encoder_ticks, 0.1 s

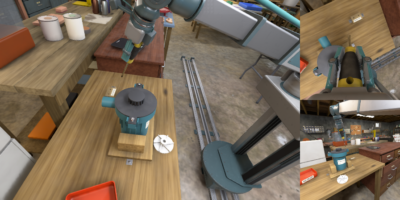R joints -12 105 155 155 -21 -91 -147, 846 85 367, 31 -31 -90, -43 -89 16, 32. Torso joints 674. Base. Camera 777 561 607, -4 -73 -69, -99 -5 11
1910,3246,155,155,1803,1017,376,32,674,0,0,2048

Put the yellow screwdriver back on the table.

1932,3196,131,131,1720,1112,474,23,674,0,0,2048
